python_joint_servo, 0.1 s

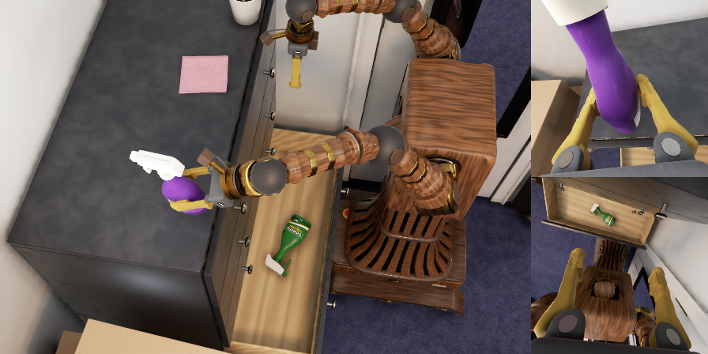R joints 154 -14 33 45 -4 -105 34, 432 8 845, 0 0 -100, 0 -100 0, 100. L joints 152 6 -46 50 57 -56 -38, 616 470 955, 88 3 -48, 9 -99 10, 51. Torso joints 226. Camera 327 1025 2047, 10 -49 -87, -99 -17 -1
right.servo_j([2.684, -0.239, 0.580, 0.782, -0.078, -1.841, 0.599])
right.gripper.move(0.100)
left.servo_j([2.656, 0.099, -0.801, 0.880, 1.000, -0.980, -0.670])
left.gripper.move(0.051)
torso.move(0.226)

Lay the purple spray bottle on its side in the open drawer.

right.servo_j([2.685, -0.239, 0.580, 0.784, -0.078, -1.839, 0.599])
left.servo_j([2.702, 0.041, -0.895, 0.906, 0.901, -1.143, -0.461])
left.gripper.move(0.045)
